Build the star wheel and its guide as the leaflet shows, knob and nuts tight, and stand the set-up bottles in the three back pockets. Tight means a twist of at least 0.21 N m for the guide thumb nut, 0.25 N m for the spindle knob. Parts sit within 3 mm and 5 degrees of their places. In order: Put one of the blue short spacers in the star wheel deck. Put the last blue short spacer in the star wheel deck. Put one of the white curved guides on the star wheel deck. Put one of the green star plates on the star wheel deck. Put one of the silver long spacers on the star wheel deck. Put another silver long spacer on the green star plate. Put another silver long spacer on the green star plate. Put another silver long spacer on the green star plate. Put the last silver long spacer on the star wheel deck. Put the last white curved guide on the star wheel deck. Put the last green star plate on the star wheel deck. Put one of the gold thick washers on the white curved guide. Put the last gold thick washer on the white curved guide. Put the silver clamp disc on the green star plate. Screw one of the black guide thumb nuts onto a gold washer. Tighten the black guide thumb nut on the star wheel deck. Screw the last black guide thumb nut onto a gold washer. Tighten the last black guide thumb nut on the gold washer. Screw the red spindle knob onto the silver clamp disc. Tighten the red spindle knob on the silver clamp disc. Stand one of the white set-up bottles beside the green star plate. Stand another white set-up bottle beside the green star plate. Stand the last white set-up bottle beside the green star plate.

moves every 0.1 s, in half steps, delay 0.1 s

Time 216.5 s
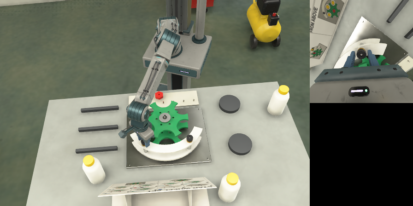C552 R470789415500600500420500560038e500715496

R499500501499390501500
R499500501499388501500
R500498500500388500500
R500500500500390500500
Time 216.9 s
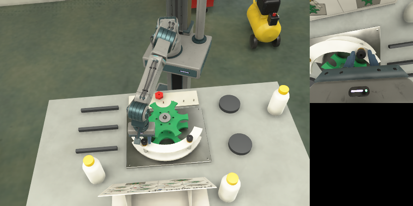C552 R469789415500600499402500482038e495713498

R500500500500390500500
R501500501500390500500
R500498500500390500500e486498503
R499500501500390500500
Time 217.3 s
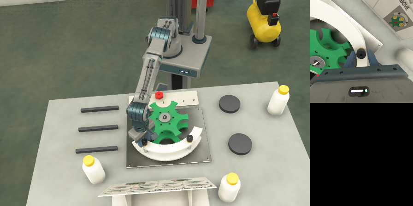C552 R469789415500600499437500422038e492712499

R500500500500390500500
R500500500500390500500
R500500500500390500500
R500500500499390501500
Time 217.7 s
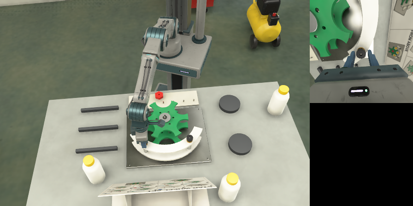C552 R469789415500600500514500401038e488712499

R500500500499390499500
R499500501500390500500
R500500500500396500500
R501498499500434500500
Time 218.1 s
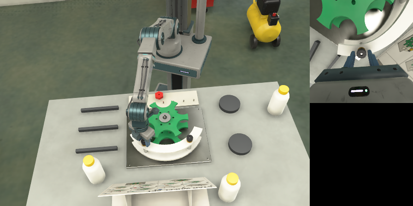C552 R469789415500600500581500442038e483712500

R500498500500476500500e503500500
R500500500
hold
R499500501500502500462
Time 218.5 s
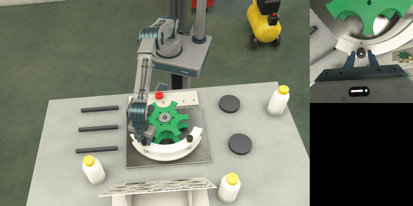C552 R470789415500600500591500459038e483712500

hold
hold
hold
R500500500500506500500
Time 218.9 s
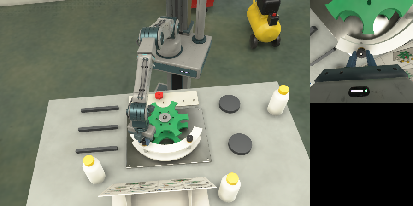C552 R469789415500600500591500459028e483712500

R500500500500544500500
R500500500500584500500
R500500500500602500500
R500500500500604500500
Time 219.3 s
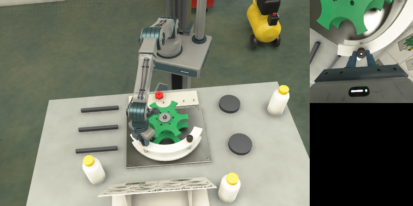C552 R469789415500600500559500420028e485712500

R500500500500606500500
R501500499500606500500
R501500499500606500500
R501500499500606500500
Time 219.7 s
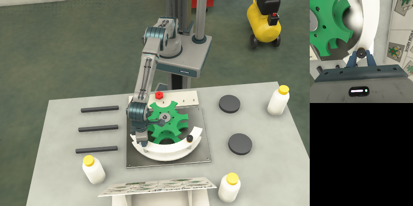C552 R469789415500600500485500401028e489712499

R500500497500606500500e525504494
R500500497500606500500
R500500497500606500500
R500500497500606500500
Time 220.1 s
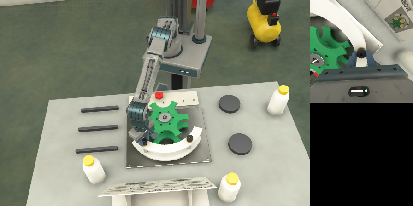C552 R469789415500600499420500440028e493712498

R499500496500606500500
R499500496500606500500
R499500496500606500500
R499500496500600500500
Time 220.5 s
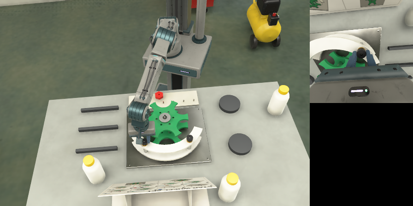C552 R470789415500600500400500505028e496713498

R499500496500564500500
hold
hold
hold
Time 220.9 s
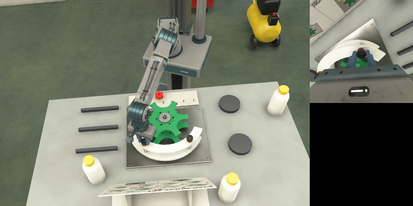C552 R470789415500600500409500541028e498714497

R499500496499528501500
R499500496499556501500e514506497
R499500499499568501500
R499500499499564501500
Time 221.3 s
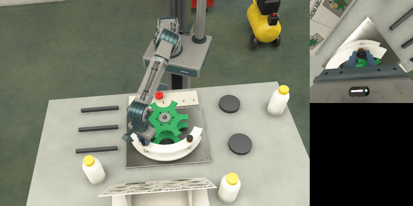C552 R470789415500600500426500568029e500715496

R499500499500542500500
hold
hold
hold
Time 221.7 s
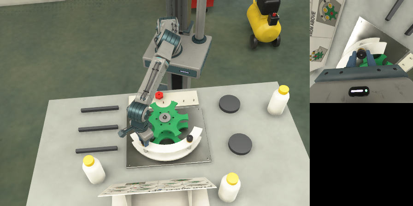C552 R469789415500600500440500580029e501715496

R501500499499524499500
R501500499499542499500
R503500500500532500500
hold
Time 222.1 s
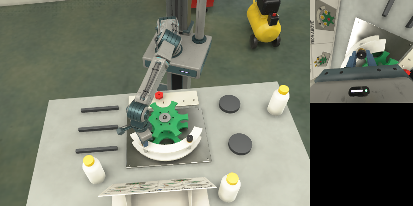C552 R469789415500600500456500590029e501716496

hold
R503500500500500500514
R503500500500500500510
hold
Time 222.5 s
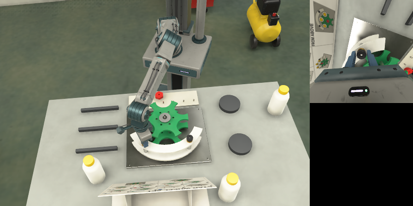C552 R470789415500600500457500590039e502716496

hold
R497498500
hold
hold
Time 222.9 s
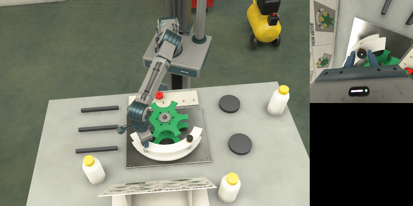C552 R470789415500600500457500590038e502716496

hold
R500476503
R502454507500498500523
R506452537500490500500
R512470568500480500500e536426549
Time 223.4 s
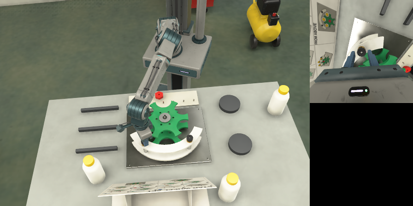C552 R470783416500600499455500590060e503710499

R517486592500472500500
R521500602500468500500
R521510604500466500500
R520514606501466501500
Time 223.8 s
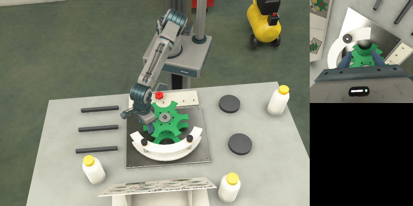C552 R473781433500600499440501580061e508696510

R520518606503466500500
R520520603501468499500
R518522602500468500500
R520522603501468501500
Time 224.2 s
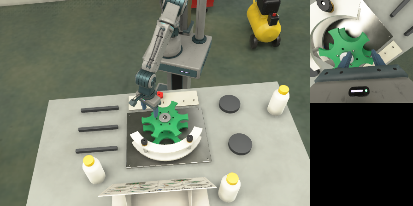C552 R477785458500600499420501561061e510680529

R521524602503468500500
R520528600501468499500
R518532599500468500500e495474554
R517536597501470501500
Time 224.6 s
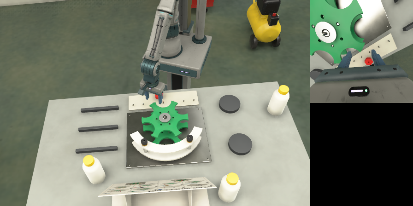C552 R481790477500600499409500542061e508674539

R518546593501472501500
R515554585500474500500
R512556565501480499500
R509552542501486499500
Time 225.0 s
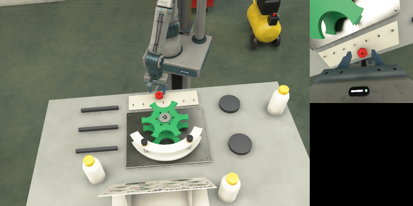C552 R485801499500600499402500520061e506671546

R503540520
R500522508
R500508503
hold
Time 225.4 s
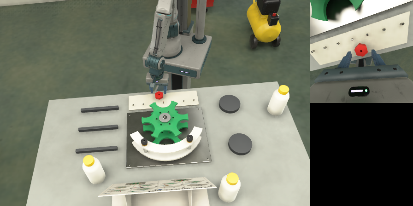C552 R486808503500600499401500516061e505673542

hold
hold
hold
R500520500
R500536500
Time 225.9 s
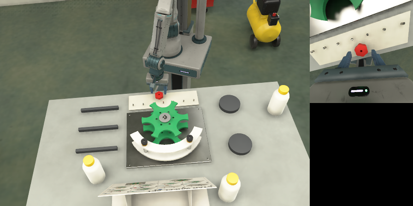C552 R486809503500600499401500516061e505673542

R499538499
R500528500
R500520500
R500512500
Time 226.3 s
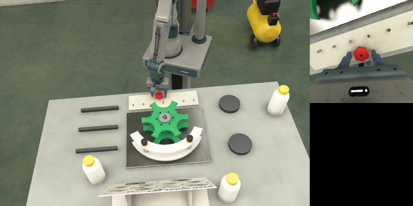C552 R486817503500600500401500516061e503677533

R500506500
hold
R500500500
R499500499500500500460
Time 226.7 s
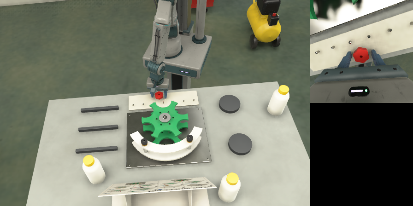C552 R486817503500600499401500516061e503677533

R500500500500500500460
R500500500500500500460
R500498500500500500490
R500498500500500500490
R500500500500498500490
hold
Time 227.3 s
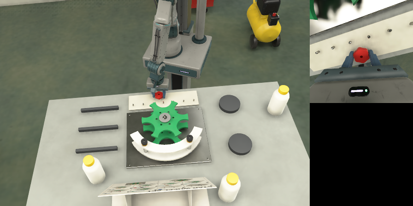C552 R486817502500600499401500516046e503677533

hold
hold
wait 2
R500470500
R500436497
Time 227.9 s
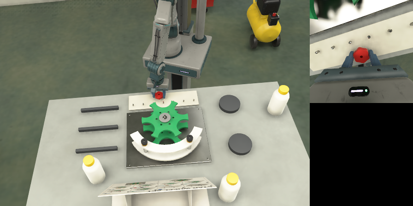C552 R486815502500600500401500515046e503676535

R504412487499496501500
R504404470501492501500
R506408445501486501500
R507420426500478500500
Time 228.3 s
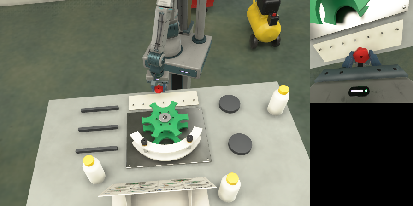C552 R487798498500600499401500511046e506671548

R511436411500474500500
R514448402500472500500
R514458397500470500500e518520450
R513464395500470500500
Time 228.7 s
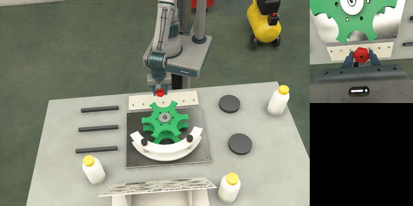C552 R490783476499600500401499489046e508672544

R514468394500468500500
R513472395499470499500
R511480411499474499500
R509490431497480500500
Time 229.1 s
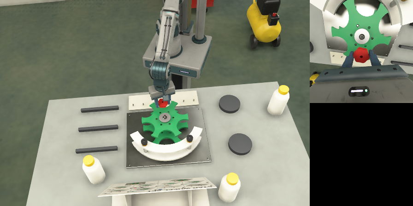C552 R492778456500600500405500469046e510677534

R506500459499488501500
R503506480500494500500
R500506494
hold
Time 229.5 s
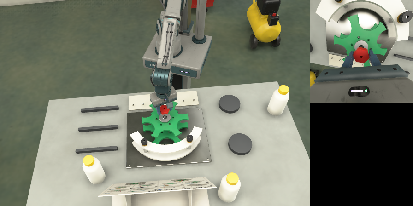C552 R493778449500600500408500461046e510681527

hold
hold
hold
R500518500
R501534499
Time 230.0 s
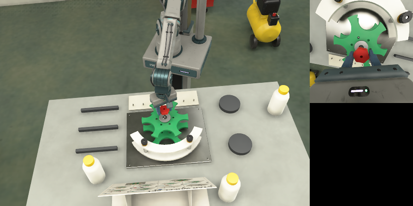C552 R493778449500600500408500462046e510682527

R501534499
R500524500
R499516501
R500516500
